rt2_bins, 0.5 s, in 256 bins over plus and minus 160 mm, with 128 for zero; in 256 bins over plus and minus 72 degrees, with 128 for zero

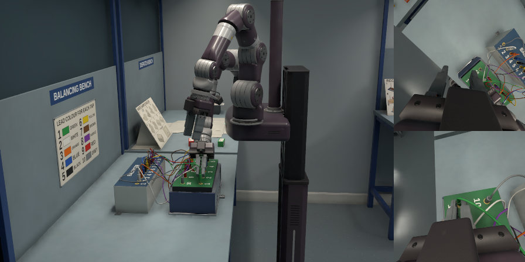R 234 310 151, 0 71 -70, 100 -1 -1, 10. L 246 444 338, 21 14 -97, 58 -82 1, 50. Base. Camera 72 1825 696, 11 -96 -24, -99 -11 -2

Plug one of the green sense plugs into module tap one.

0 127 127 129 128 128 128 255 128 128 128 128 128 128 119 128 128 128
